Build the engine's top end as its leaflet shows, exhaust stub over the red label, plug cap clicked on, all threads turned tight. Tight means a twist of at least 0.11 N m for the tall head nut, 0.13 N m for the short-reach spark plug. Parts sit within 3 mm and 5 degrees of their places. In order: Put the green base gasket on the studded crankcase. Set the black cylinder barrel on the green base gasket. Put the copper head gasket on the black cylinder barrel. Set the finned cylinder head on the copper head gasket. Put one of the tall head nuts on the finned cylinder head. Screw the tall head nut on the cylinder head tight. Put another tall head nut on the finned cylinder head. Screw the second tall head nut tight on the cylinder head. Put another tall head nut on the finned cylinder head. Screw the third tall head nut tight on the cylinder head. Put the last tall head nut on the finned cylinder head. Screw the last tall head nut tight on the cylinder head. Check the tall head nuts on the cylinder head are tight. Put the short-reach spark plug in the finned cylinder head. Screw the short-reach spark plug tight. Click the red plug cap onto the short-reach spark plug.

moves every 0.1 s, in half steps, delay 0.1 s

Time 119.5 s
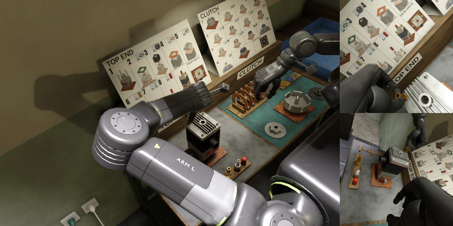C546 R569673428500600500401500484013t516527624i516566626m506544574r490540566l479539559e669629426 L497675409499600500535500406000t515464624i516442626m507456566r490459558l478459552e463597328

L500498497500586497500
L500498497500580497500m500499498r500499499l500499499
L500498497501576498500
L500498497503574500500e473576489
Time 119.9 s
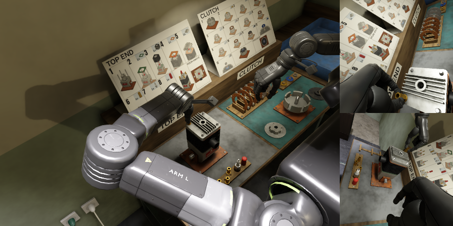C546 R569673428500600500401500484013t516527624i516566626m506544574r490540566l479539559e669629426 L497675409500600499481499402000t515464624i516442626m507455563r490458556l478459551e458601320

L501496498502578501500r499498499e473610499
L498498499500586500500e483624515
L498498499500596500500e500612536
L500498497500606500500
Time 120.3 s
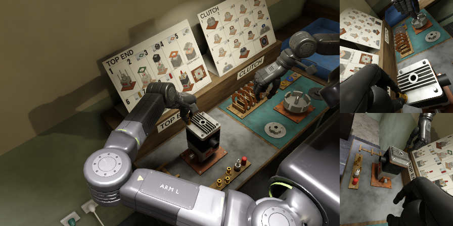C546 R569673428500600500401500484013t516527624i516566626m506544574r490540566l479539559e669629426 L497675410500600499434500425001t515465624i516443626m507455563r490457556l478458551e454618320

L500498497502616501500
L500498497502624501500
L501498498502626501500e563500605
L501498498499626502500
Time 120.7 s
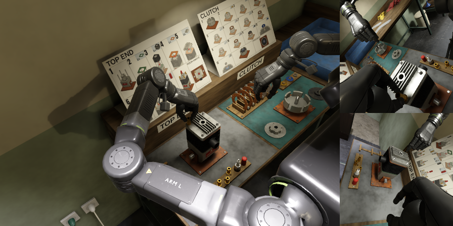C546 R569673428500600500401500484013t516527624i516566626m506544574r490540566l479539559e669629426 L497675409500600500401501489001t515464624i516442626m507455563r490457555l478458550e459630332

L498498499500626503500e582476603
L500498497500626503500
L500498497500626503500e587462583
L501498498500624503500e583438565
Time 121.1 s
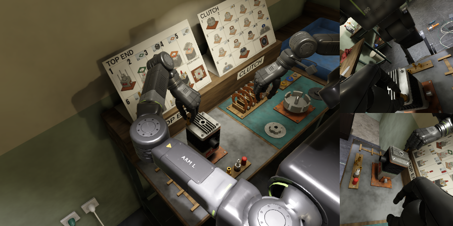C546 R569673428500600500401500484013t516527624i516566626m506544574r490540566l479539559e669629426 L497675409501600501424501564001t516465624i516443625m507455563r490457555l478458550e473628351

L501496498500622503500e577420550
L500498497500602503500e558436533
L500496497499578504500
L498498499500546503500
